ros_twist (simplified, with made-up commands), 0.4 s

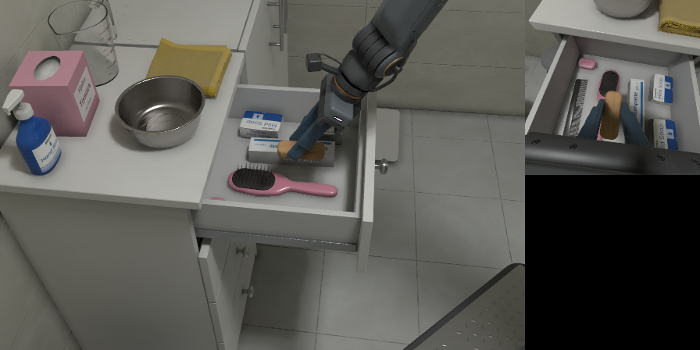R 576 319 107, 35 39 -85, 72 -69 -2, 35. Camera -71 830 898, 57 -38 -73, -59 -81 -5

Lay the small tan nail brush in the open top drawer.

twist: {linear: {x: -0.003, y: -0.048, z: -0.039}, angular: {x: -0.04, y: -0.01, z: -0.05}}
gripper: {position: 0.025}
